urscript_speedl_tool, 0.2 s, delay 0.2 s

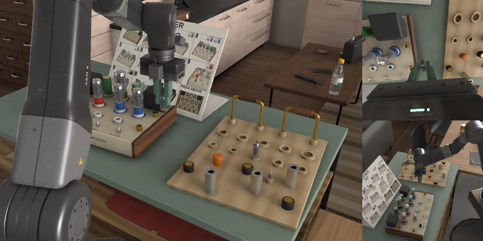R -46 469 938, 1 100 -1, 89 -1 -45, 18. Base. Camera 610, 0 49 87, 100 -1 0

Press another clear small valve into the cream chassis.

speedl(in_tool([-0.042, -0.229, -0.018, 0.00, 0.00, 0.00]), a=5)
rq_move(255)
set_base([0.000, 0.000, 0.00])
